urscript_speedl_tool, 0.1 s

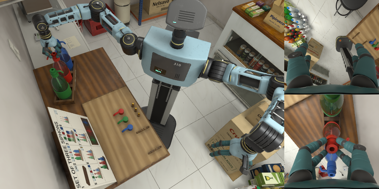R -481 864 827, -1 100 0, -99 -1 -17, 21, tips 19 -18 131, 19 19 131, -19 19 131, -19 -19 131. L 390 720 191, 0 100 0, -94 0 35, 112, tips 19 66 131, 19 -66 131, -19 -66 131, -19 66 131. Base. Camera 1165, 5 84 54, 100 -7 0

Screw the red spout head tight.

speedl(in_tool([-0.001, -0.001, 0.017, 0.00, 0.00, 0.00]), a=5) # right
rq_move(227) # right
set_thumb([0.000, 0.025, 0.000]) # right
set_index([0.000, -0.031, 0.000]) # right
set_middle([0.000, -0.031, 0.000]) # right
set_ring([0.000, 0.025, 0.000]) # right
speedl(in_tool([0.000, 0.000, 0.000, 0.00, 0.00, 0.00]), a=5) # left
rq_move(0) # left
set_thumb([0.000, 0.000, 0.000]) # left
set_index([0.000, 0.000, 0.000]) # left
set_middle([0.000, 0.000, 0.000]) # left
set_ring([0.000, 0.000, 0.000]) # left
set_base([0.000, 0.000, 0.00])
